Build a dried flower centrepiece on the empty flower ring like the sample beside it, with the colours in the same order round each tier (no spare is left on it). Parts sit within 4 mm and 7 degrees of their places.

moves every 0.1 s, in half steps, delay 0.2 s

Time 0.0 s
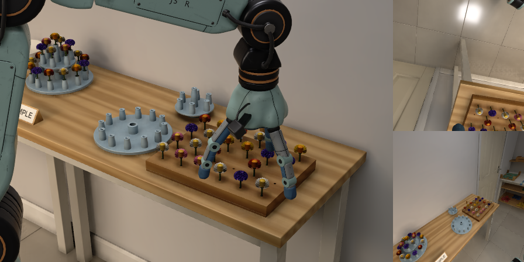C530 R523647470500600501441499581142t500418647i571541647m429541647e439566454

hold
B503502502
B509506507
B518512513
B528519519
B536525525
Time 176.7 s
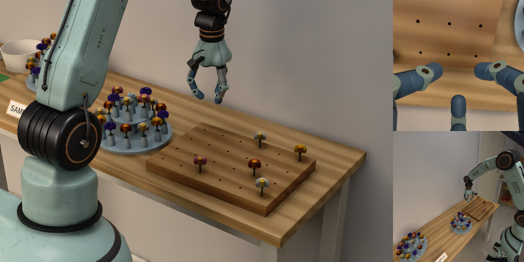C530 R511685616500600503453498588039t500472647i524514647m476514646e465576555

R585524459497506499500
R576530464498506501500
R555536476
R529536486499502498500
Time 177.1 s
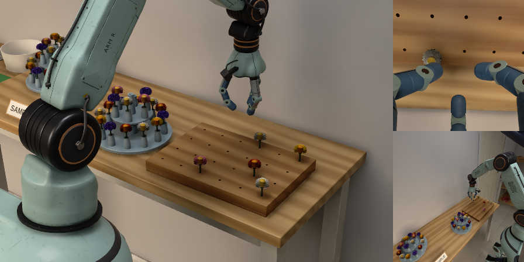C530 R530689607500600501456499590039t500472647i524514647m476514646e475581556

R509524495
R502510499
hold
R500500500
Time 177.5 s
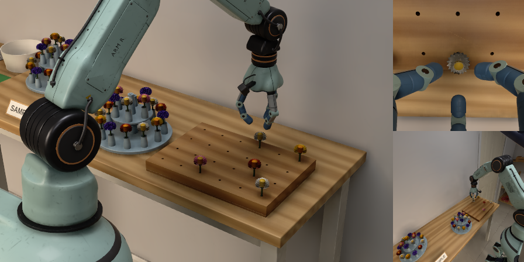C530 R538696603500600501458499591039t500472647i524514647m476514646e481586557

hold
R498506501
R498516501
R498526501
R498532501
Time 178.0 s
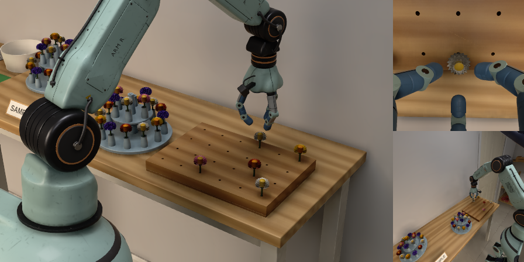C530 R538696603500600501458500591039t500472647i524514647m476514646e481586558

R500532500
R500528500t500503500i498499500m502499500
R500522500t500505500i496498500m504498500
R500514500t500505500i496498500
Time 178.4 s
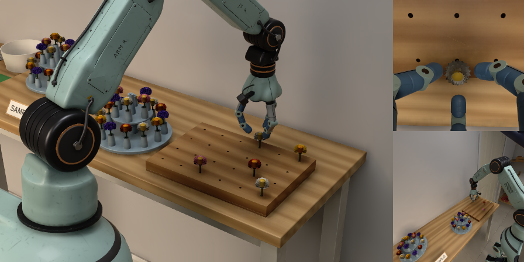C530 R538703603500600500458500591039t500472647i524514647m476514646e483588559

Rt500505500i496497500m504498500
Rt500505500i496497500m504498500
Rt500501500i499500500m504497500
Rt500503498i496498498m503498498
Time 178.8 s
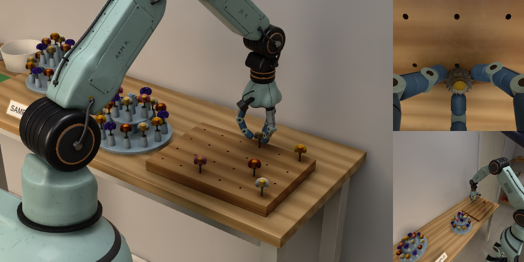C530 R538706603500600500458500591030t500478647i521512647m480512646e484590560

Rt500505497i494496497m505497497
R500490500
R498472501
R491454505t500504499
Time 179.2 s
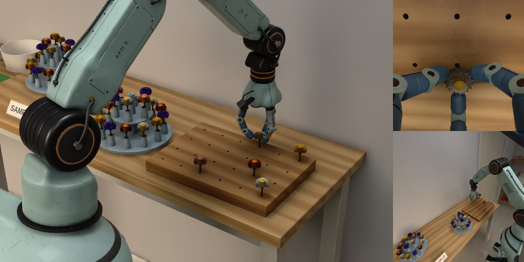C530 R538706603500600500458500591028t500479646i520512647m481511646e484589560

R478446510
R455444523498502501500
R428448536498504501500
R413454545500504500500
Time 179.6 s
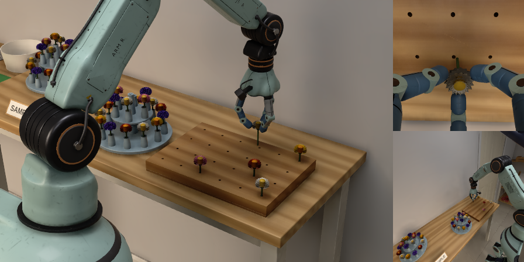C530 R535696605500600501458500591028t500479647i520512647m481511646e478584558

R409458547500504500500
R407460548501506502500
R409460547501506502500
R409460547501506502500
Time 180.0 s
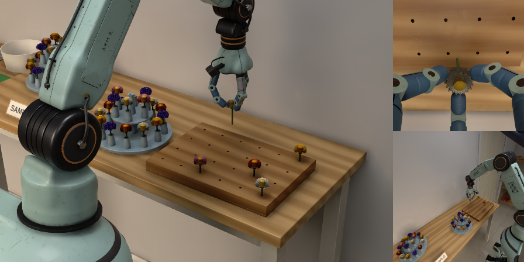C530 R518687613501600500461500592028t500479647i520512647m481511646e469579557

R409460547
R407460548500504500500
R409460547500506500500
R407460548501506502500
